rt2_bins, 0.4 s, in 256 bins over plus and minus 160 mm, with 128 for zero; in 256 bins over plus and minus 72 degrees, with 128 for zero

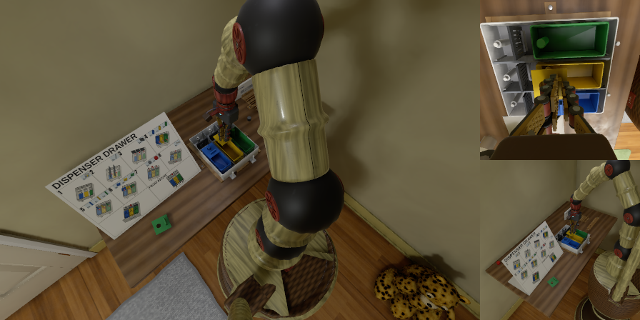R 459 -155 120, -1 9 -100, -100 -1 1, 5. Base. Camera 25 146 860, 36 -32 -87, -66 -75 0

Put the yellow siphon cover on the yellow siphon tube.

0 128 129 113 128 128 128 255 128 128 128
